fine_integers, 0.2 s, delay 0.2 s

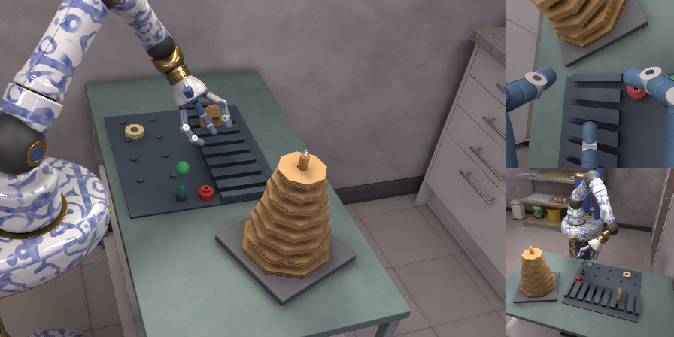R 526 172 199, 39 -62 -68, -61 39 -69, 76, tips 0 -46 147, 40 23 147, -40 23 147. Base. Camera 43 -947 1091, 37 68 -63, 91 -39 11
52607,17163,19891,-11815,25337,-12011,7600,0,-4593,14672,3960,2316,14652,-3998,2316,14668,0,0,0

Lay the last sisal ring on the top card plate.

48640,25101,16070,-15252,25186,-8657,7677,0,-4621,14674,3986,2373,14648,-3982,2369,14663,1,-10,0
